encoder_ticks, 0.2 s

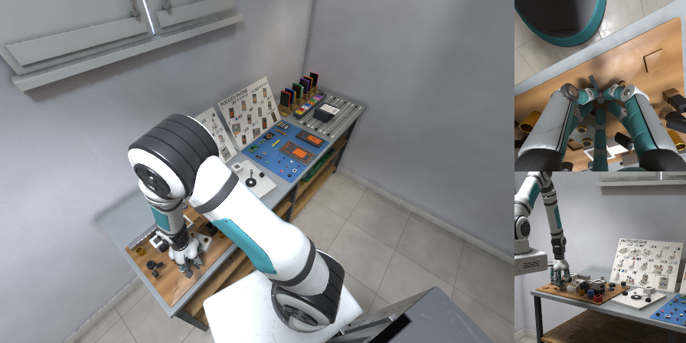R joints -35 39 124 1 17 2, 392 236 50, 0 0 -100, 85 53 0, 26, tips 0 -21 147, 20 -6 146, 12 17 147, -12 17 147, -20 -6 147. Torso joints 721. Base. Camera 11 151 904, 58 -32 -75, -48 -88 0
1648,2491,3463,2056,2237,2076,26,0,-21,147,20,-6,146,12,17,147,-12,17,147,-20,-6,147,721,0,0,2048

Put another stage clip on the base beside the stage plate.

1648,2511,3457,2057,2222,2075,26,0,-21,146,20,-6,146,12,17,147,-12,17,147,-20,-7,147,721,0,0,2048
